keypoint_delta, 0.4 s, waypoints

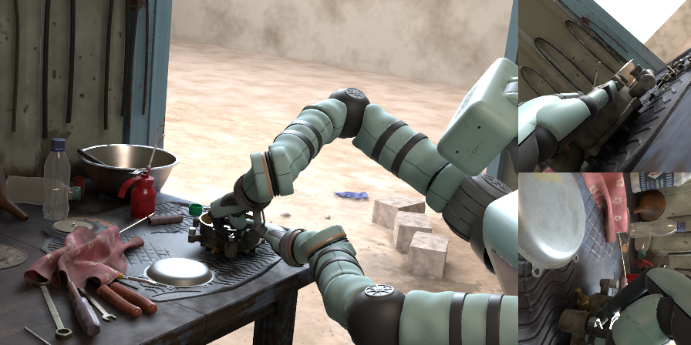R -3 490 1445, 23 82 53, -92 -1 40, 0, tips 13 32 104, 13 50 105, 6 38 53. L 39 536 1469, -41 78 47, 52 62 -58, 20, tips 58 -74 73, 26 -103 96, 4 -110 101. Camera 545, 2 25 97, 100 -9 0

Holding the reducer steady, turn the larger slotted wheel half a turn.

R509502494483500510472500505t502525488i506473486m500500500 L497510506497496499512516484t500500500i498534509m500501501
